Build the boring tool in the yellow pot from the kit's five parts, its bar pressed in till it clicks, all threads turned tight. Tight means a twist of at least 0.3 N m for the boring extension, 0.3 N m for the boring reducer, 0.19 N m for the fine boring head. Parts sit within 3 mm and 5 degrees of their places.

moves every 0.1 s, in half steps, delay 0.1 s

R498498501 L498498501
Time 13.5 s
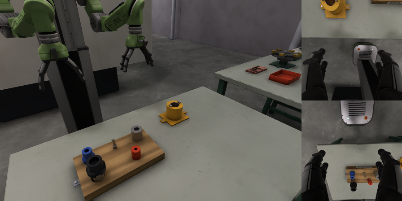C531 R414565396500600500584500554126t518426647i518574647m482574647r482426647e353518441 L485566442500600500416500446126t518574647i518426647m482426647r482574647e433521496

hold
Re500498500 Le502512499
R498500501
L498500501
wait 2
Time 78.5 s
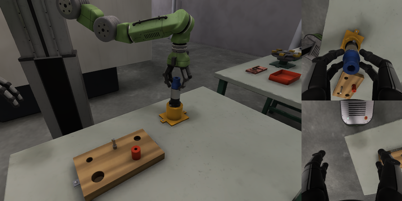C531 R378566353500600500595500531126t518426647i518574647m482574647r482426647e329516412 L530579416500600500586500449038t519527646i518473646m482473646r482528646e456522436

L498498503501388498500
L498498503501388498500
L497498501500386500500
L497498501500388500500
L499496502498388499500
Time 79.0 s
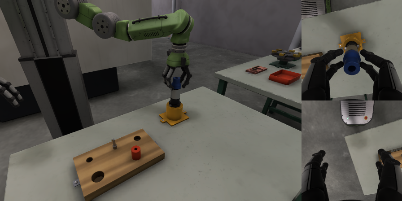C531 R377565354500600500595500531126t518426647i518574647m482574647r482426647e329516412 L530579416500600500590500545041t518528646i518471646m482471646r482529646e456519436

L497498501498388499500
L496498502500386500500
L497498501500388500500
L499496502500388500500
L497498501500388500500
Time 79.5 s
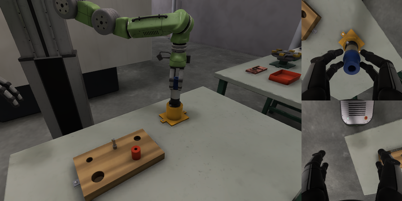C531 R377565354500600500595500531126t518426647i518574647m482574647r482426647e329516412 L530579416500600500501500600041t518528646i518471646m482471646r482529646e456515436

L497498501500388500500
L497498501500388500500
L498498503500386500500
L498498503500386500500
L497498501500386500500
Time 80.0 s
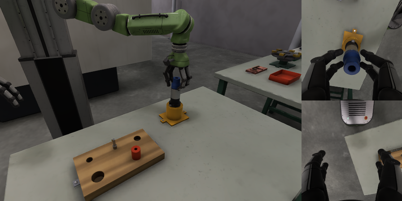C531 R377565354500600500595500531126t518426647i518574647m482574647r482426647e329516412 L530579416499600500417499555041t518528646i518471646m482471646r482529646e456511436

L497498501501388498500
L497498501501388498500
L497496501498388499500
L497498501498388499500
L499498502500386500500
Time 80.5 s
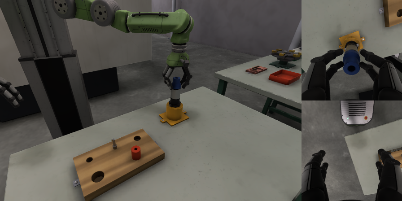C531 R377565354500600500595500531126t518426647i518574647m482574647r482426647e329516412 L530579416500600500408500460041t518528646i518471646m482471646r482529646e456507436

L499498502500388500500
L499498502500388500500
L496498502500388500500
L497496501501386498500
L497496501501386498500
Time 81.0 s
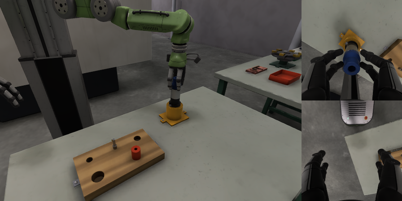C531 R377565354500600500595500531126t518426647i518574647m482574647r482426647e329516412 L530579416500600500474500403041t518528646i518471646m482471646r482529646e457503436

L497498501500386500500
L499498502500394500500
L499498502500432500500
hold
hold
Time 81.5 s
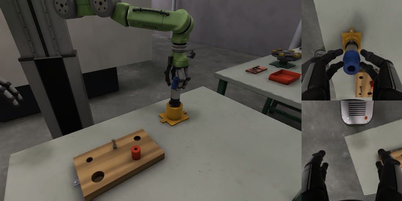C531 R377565354500600500595500531126t518426647i518574647m482574647r482426647e329516412 L530580416499600500552500415041t518528646i518471646m482471646r482529646e458499436

hold
Lt500495500i500505500m500505500r500496500
Le497506501
Lr500496500
L497498501500506500500t500496500i500505500m500505500r500496500
L499496502500516500500t500496500i500504500m500505500r500496500
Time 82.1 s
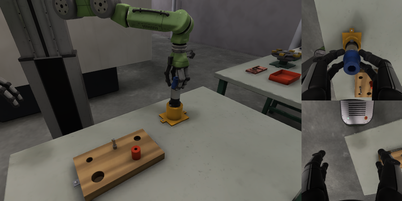C531 R377565354500600500595500531126t518426647i518574647m482574647r482426647e329516412 L530579416500600500550500414031t518523646i518476646m482476646r482524646e458500436

L499498502500532500500t500496500i500504500r500496500
L497498501498564499500t500501500i500505500m500500501r500496500
L497498501498594499500m500499500r500496500
L497498501500608500500i500499500r500496500
L497498501500610500500t500496499i500504498m500505498r500497499
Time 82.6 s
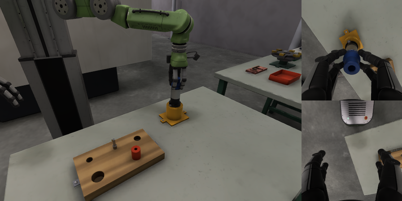C531 R377565354500600500595500531126t518426647i518574647m482574647r482426647e329516412 L530579416500600500492500400028t518523647i518479647m482478647r482521647e457502436

L497498501500612500500t500491498i500511497m500512497r500490497
L498498503500612500500t500487496i500518494m500518494r500484494
L499498502500612500500i500518494m500518494r500484494
L497498501498612499500r500484494
L497498501498612499500i500516494m500516494
